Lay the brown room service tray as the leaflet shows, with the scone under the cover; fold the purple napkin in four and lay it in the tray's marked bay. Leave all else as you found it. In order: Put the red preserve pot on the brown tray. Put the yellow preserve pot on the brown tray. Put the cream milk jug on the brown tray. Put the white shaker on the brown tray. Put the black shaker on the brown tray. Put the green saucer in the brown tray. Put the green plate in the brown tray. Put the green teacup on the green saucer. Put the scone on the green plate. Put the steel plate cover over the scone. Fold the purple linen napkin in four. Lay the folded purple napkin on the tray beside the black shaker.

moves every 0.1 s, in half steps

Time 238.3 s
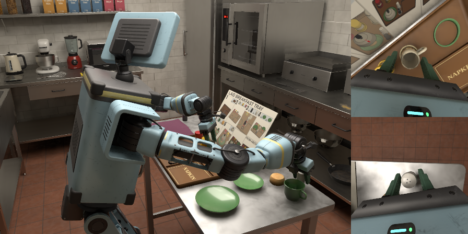C521 R630681527535590525558500419038e545629472 L543670594521597489454500411062e475634650

L483446574501498503500
L474480596502500505500
L473496604503500508500
R499494502 L472496606504498506500e446480548
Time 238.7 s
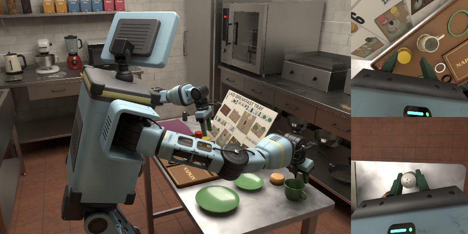C521 R630681527535590525559500419033e544629472 L539663613518598491455500411059e467629660

R500472500 L473496604504498506500e444478544
R496448500 L473498604504498506500
R473430509500498500500 L473498604502498505500
R444436515500496500500 L471500608502498505500
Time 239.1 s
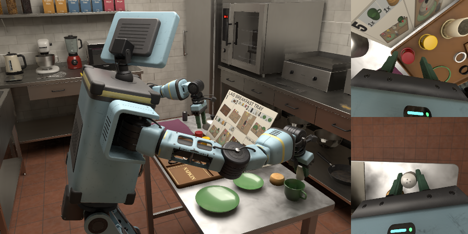C521 R627671528535590525559500419033e545626468 L533662635514599493456500410059e455625668

R418456523500494500500 L472496606504500506500
R399486527502494501500 L473496604504500506500
R391504530501494503500 L473498604504498506500
R391504530499494502500e486512460 L473498604505498504500
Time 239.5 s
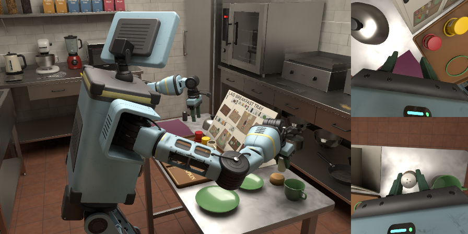C521 R607666533535590527562500421033e542628456 L527662658510599495457499410059e446622673

R390504532499492502500 L472496606505498504500
R388504531499492502500 L472496606504498506500e480480510
R389504534502494501500 L474496607504498506500e485478508
R390504536501494503500 L474498605504498506500
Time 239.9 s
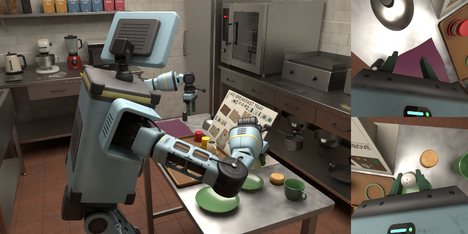C521 R583666539534590529566500425033e539631451 L521661681506600497458500409059e441618675

R394504541499492502500 L473498604504498506500
R395502548500492500500 L472496606505498504500
R397504553500492500500 L472498606505500504500
R402504557499494502500 L475502599504500506500
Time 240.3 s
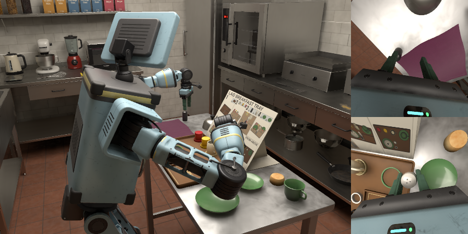C521 R561667549532590531570500428033e539635456 L514660704502600499459500409059e442616675

R406504564499494502500e509516566 L483516569
R408504567500494500500e507514574 L492530536
R410502568500492500500 L498524514
R407502569500492500500 L500512504
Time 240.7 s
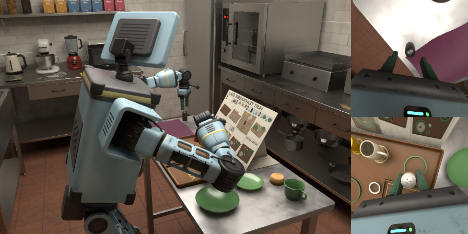C521 R540667562530590532573500432033e540639472 L512665714500600499459499409059e446616674

R408502567500494500500
R408502567500494500500
R410504568500492500500
R416510564500492500500e479510587
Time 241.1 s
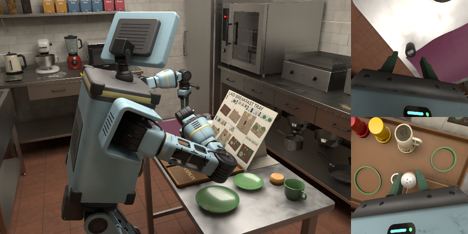C521 R521668577529590534576500435033e537643492 L512665714500600500459500409059e446616674

R442526543
R473538520
R491530505
R497512501
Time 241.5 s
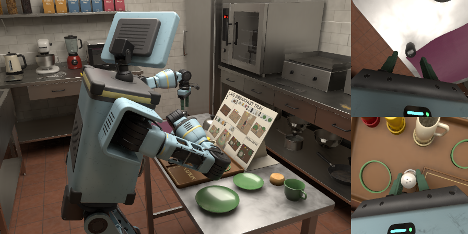C521 R512674583528590534577500437033e534646499 L512665714500600500459500409059e446616674

hold
hold
hold
hold
R502506501
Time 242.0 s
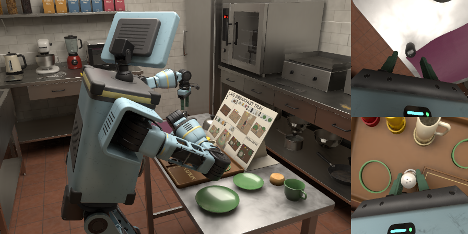C521 R512674583528590534577500437033e534646499 L512665714500600500459500409059e446616674

R503512504
R501520503
R500524500
R501522498
